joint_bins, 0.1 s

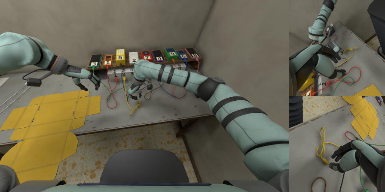R joints 77 22 -66 78 109 -91 -8, 462 40 59, 7 -31 -95, -21 93 -32, 11, tips 12 27 104, 20 50 105, 5 51 105. L joints 66 92 -52 121 139 -67 -16, 398 232 218, 0 0 -100, -26 97 0, 30, tips 12 -18 104, 20 -60 105, 5 -61 105. Torso joints 268. Base. Head 0 48. Camera 123 2 536, 59 0 -81, 0 -100 0

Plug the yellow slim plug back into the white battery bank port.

133 123 121 124 127 123 136 24 128 128 128 128 127 128 128 127 128 128 128 128 128 128 128 128 95 128 128 128 128 128 128 128 128 128 128 128 128 128 128 128
